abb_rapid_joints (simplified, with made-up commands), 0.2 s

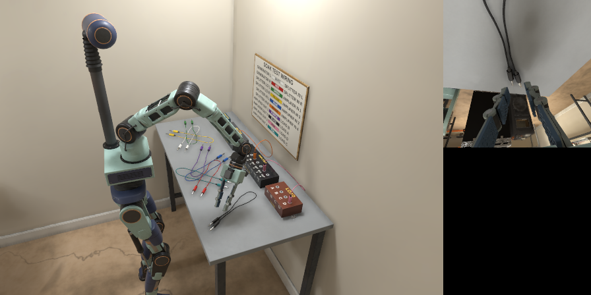R joints 38 50 16 97 -48 64 -29, 372 -319 91, -45 -33 -83, 60 -80 0, 33. Torso joints 442. Base. Camera 41 -1360 1098, 25 80 -54, 95 -30 0
MoveAbsJ [37.9,49.7,16.3,96.8,-47.7,64.2,-28.9], v10, fine, tool0;
g_MoveTo 33.2;
Set_torso [442.1];
Set_base [0.0,0.0,0.0];

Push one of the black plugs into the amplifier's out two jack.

MoveAbsJ [36.5,51.6,15.1,96.5,-49.0,63.2,-27.0], v80, fine, tool0;
